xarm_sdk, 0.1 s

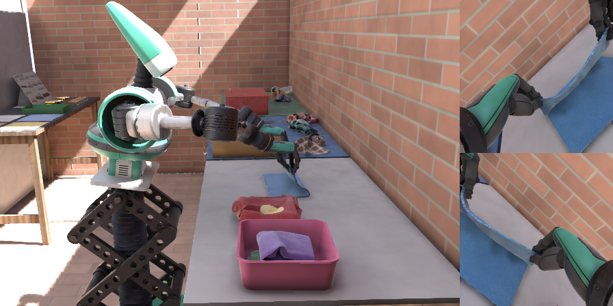R 565 26 105, 34 10 -94, 90 25 35, 0, tips 16 40 125, 21 52 126, 3 49 125, -12 47 122, -28 49 109. L 560 255 100, 33 -9 -94, -91 25 -34, 0, tips 17 -45 124, 23 -54 127, 5 -47 124, -12 -47 121, -28 -48 109. Base. Camera 348 -1544 600, 0 96 -27, 100 0 -2
right.set_servo_cartesian([565.0, 26.5, 105.4, 159.3, -0.3, 105.7])
right.set_gripper_position(0)
right.move_thumb(16.0, 40.2, 124.8)
right.move_index(21.5, 52.1, 126.2)
right.move_middle(3.0, 49.0, 125.4)
right.move_ring(-12.3, 47.0, 121.7)
right.move_little(-27.9, 49.1, 109.1)
left.set_servo_cartesian([560.1, 255.0, 100.5, -160.2, 0.1, -105.1])
left.set_gripper_position(0)
left.move_thumb(17.5, -44.8, 124.0)
left.move_index(22.5, -53.5, 126.6)
left.move_middle(4.9, -47.0, 124.5)
left.move_ring(-12.4, -46.8, 121.2)
left.move_little(-27.6, -48.4, 109.2)
base.move(0.0, 0.0, 0.0)

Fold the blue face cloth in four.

right.set_servo_cartesian([552.4, 25.1, 85.1, 158.7, -0.3, 104.7])
right.move_thumb(20.6, 78.7, 103.4)
right.move_index(18.5, 27.3, 114.0)
right.move_middle(4.9, 38.4, 119.2)
right.move_ring(-12.3, 47.9, 121.8)
right.move_little(-27.9, 49.9, 109.1)
left.set_servo_cartesian([545.5, 253.6, 81.2, -158.8, -0.2, -104.1])
left.move_thumb(20.5, -80.1, 103.6)
left.move_index(18.1, -27.0, 114.1)
left.move_middle(4.7, -38.8, 119.5)
left.move_ring(-12.3, -47.5, 122.1)
left.move_little(-27.5, -49.2, 109.2)
base.move(0.0, 0.1, 0.0)
